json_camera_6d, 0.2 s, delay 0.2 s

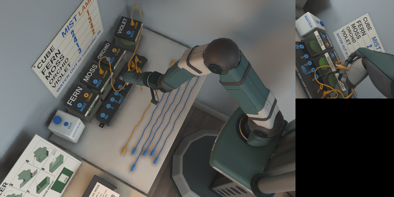R -90 -88 1261, -27 -5 96, -92 -27 -28, 1, tips 19 34 106, 19 56 108, 6 45 63. Base. Camera 1361, 2 -37 -93
{"arm": {"position": [-0.090, -0.088, 1.261], "rotation": [-0.274, 0.962, -0.026, -0.922, -0.270, -0.277], "gripper": 0.001, "thumb": [0.019, 0.034, 0.106], "index": [0.019, 0.056, 0.108], "middle": [0.006, 0.045, 0.063]}, "base": [0.000, 0.000, 0.000]}

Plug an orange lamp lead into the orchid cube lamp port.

{"arm": {"position": [-0.089, -0.188, 1.281], "rotation": [-0.151, 0.935, 0.321, -0.968, -0.074, -0.241], "gripper": 0.000, "thumb": [0.020, 0.050, 0.097], "index": [0.022, 0.041, 0.098], "middle": [0.006, 0.045, 0.063]}, "base": [0.000, 0.000, 0.000]}
